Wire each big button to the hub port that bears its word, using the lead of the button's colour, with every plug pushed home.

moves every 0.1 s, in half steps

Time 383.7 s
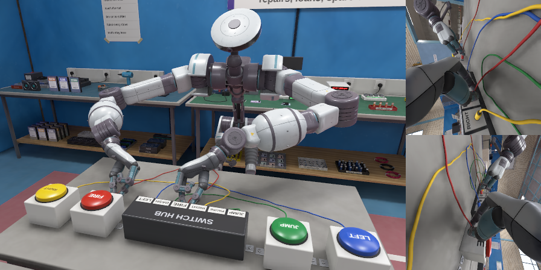C521 R427631452485563423597493475000t522542653i525569655m509555593e380590606 L486631438481562424597500475000t522455653i525430655m509446591e628573503

Rt502521494i502487494m500499496
Rt501515496i501488496 Lt500494499m500500498
Rt501513496i502489496m500500496 L500500497
R499500494i502488496m500500496 L499500494
R499500492t500508498i501492498 L497500490
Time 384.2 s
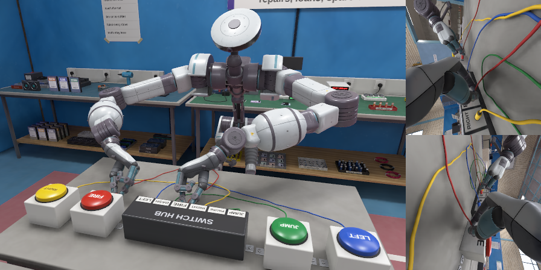C521 R426631452485563424597493475000t523546653i525569655m509554586e380590606 L486631438481562424597500475000t522455653i525430655m509446589e628573503

R498502486t499505498i500495498m500500499 L496502485
R495502479 L495502479
R493502475t500507498i501494498m500500502 L496502475
R492502473 L495502472
R494504474 L494504474
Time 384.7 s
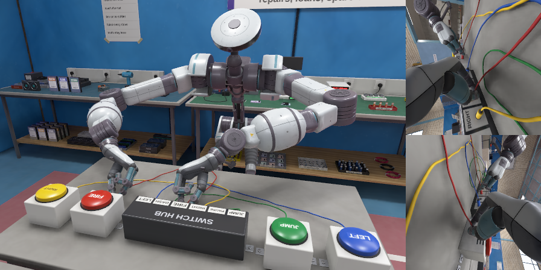C521 R426631449485563424597493475000t523544653i525568655m509554587e382591603 L485631435481562424597500475000t523455653i525431655m509446589e626572502

R494502477 L494502477
R494502477
L496506478
hold
hold
R497506493 L500506493e504496501
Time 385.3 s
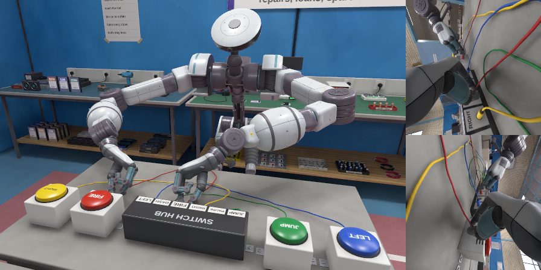C521 R426630449485563424597493475000t524544653i525568655m509554587e382591602 L485631435481562424597500475000t525456654i525432655m509446589e625571502

R501506506 L505506503
R501506506 L504508505
hold
Rm500500501 L500502500
Lt500493498i501507498m500500499
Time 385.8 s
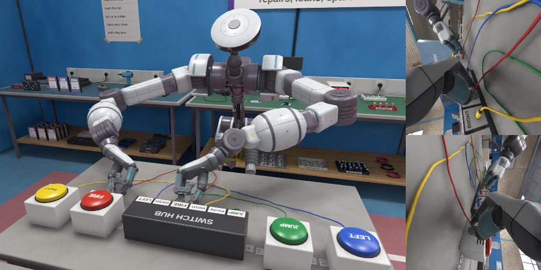C521 R426631450485563423597493475000t522545653i525569655m509554588e381591604 L486631435481562424597500476000t522455653i525431655m509446589e627572502

Rt500508498i501493498
Rt500509498i501492498m500500499 Lt500491497i501508497m500500498
Rt500510497i501491497 Lt500490497i501509497m500500498
Rt501511497i502490497m500500498 L499502502t501489497i502510497m500500497
Rt501513496i502489496 L499502502i502511496m500500496
Ri502488496m500501498 Lt501488496i502512496m500500496
Rt501514495m500501497 Lt501487496i502513496m500500496
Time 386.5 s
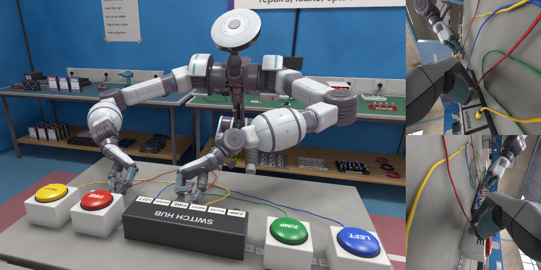C521 R426631450485563423597493475000t522546653i525568655m509554586e381591604 L485631435481562424597500476000t522454653i525432655m509446583e627572502

Rt501515495i502487495 Lt501486495i502514495m500499497
Rt501516495i502486495 Lt501485495i502515495
R501500498t501514496i502488496 Lt501487496i502512495m500499500
Rt500505498i500497498m500499504 L500502497t501496498i501503498m500501505
R501500496t500495500i499508500m500500507 Lt500506500i499492500m500502509
Rt500491500i499512500m500500509 Lt500509500i499489500m499501511
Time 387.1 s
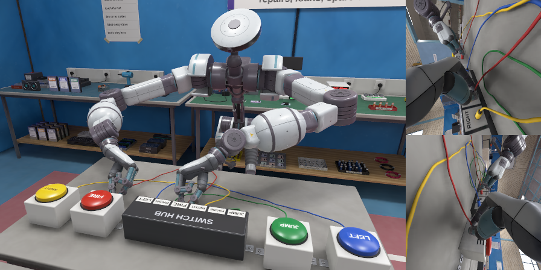C521 R426631450485563424597493475000t522545653i524570654m509554587e381591604 L485631435481562424597500475000t521455653i525430654m509446585e627572502

Rt499490500i498512500 L500500497t500510500i498488500
Rt499492500i499506500m500500502 Lt500506500i499494500m500500503
R501492506t500498500i500501500m500500501 L502492504t500502500m500499501
R503480517e492482511 L504480515
R505462535e484470530 L511462532i500501500
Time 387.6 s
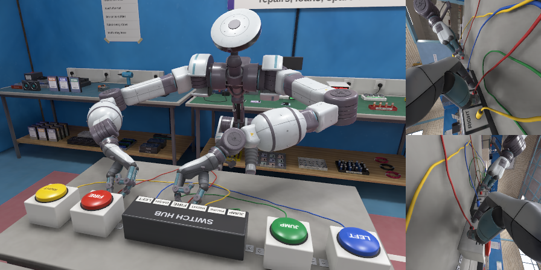C521 R426630451485563424597493475011t521536653i523580655m509555593e381590605 L486630436481562424597500475011t521464653i523420655m508446593e627571502

R505444555t500501500e478464548 L519444553
R504434574e474462565 L531434568
R503432586e474460575 L536430577
R501438589e476462579 L541438580
R500438583e480462577 L540440575
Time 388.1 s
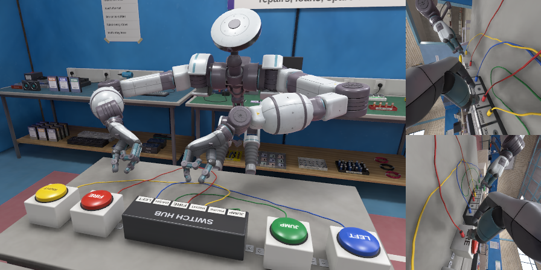C521 R427616466484562423597493475010t522536653i523580655m509555593e375580621 L492617450481562424597500475010t521464653i523421655m508445593e639565506

R499450570 L534450563
R499462550 L522464545
R499480529 L513480526
hold
R500500500
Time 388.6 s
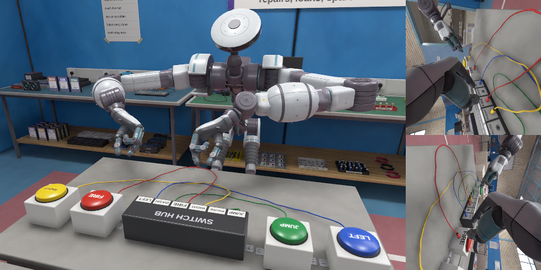C521 R427606480485562423597493475010t522537653i523580655m509555593e373576632 L499607463481562424597500475010t521464653i523421655m508445593e647562510

hold
hold
hold
hold
L500498500
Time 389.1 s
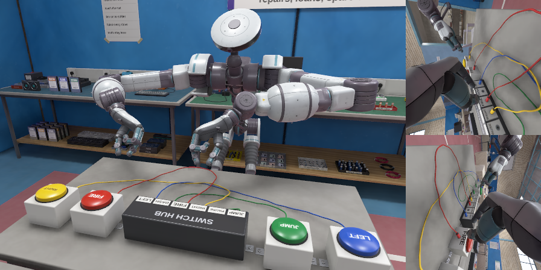C521 R427606480485563423597493475010t522537653i523580655m509555593e373576631 L499607463481562424597500475010t521464653i523421655m508445593e646561509

hold
hold
hold
hold
hold
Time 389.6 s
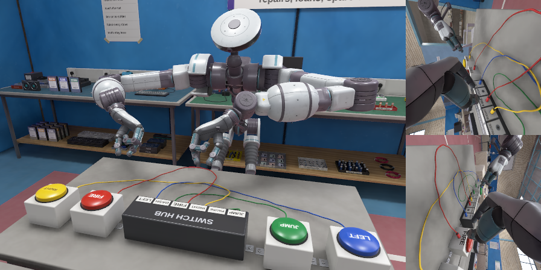C521 R427606480485563423597493475010t522537653i523580655m509555593e373576631 L499607463481562424597500475010t521464653i523421655m508445593e646561510

hold
hold
hold
hold
hold
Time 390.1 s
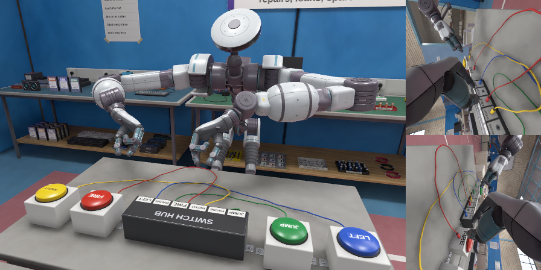C521 R427606480485563423597493475010t522537653i523580655m509555593e373576631 L499607463481562424597500475010t521464653i523421655m508445593e646561509

done
